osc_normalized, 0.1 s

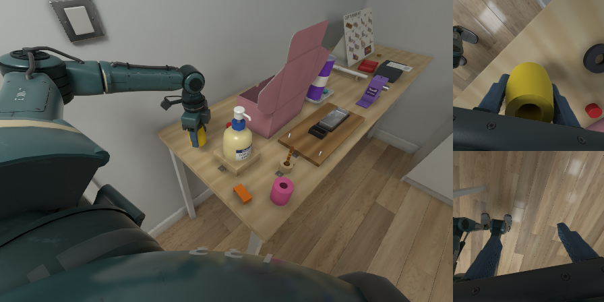R 388 -341 228, -1 0 -100, 28 -96 0, 84. L 446 415 87, 0 0 -100, 93 38 0, 56. Base. Head 35 46. Camera 95 47 534, 57 40 -72, 58 -81 0

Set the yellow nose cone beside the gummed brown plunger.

[0.000, 0.000, 0.000, 0.000, 0.000, 0.000, -0.52, -0.067, -0.021, 0.154, 0.000, 0.000, 0.000, 0.11, 0.000, 0.000, 0.000, 0.000, 0.000]
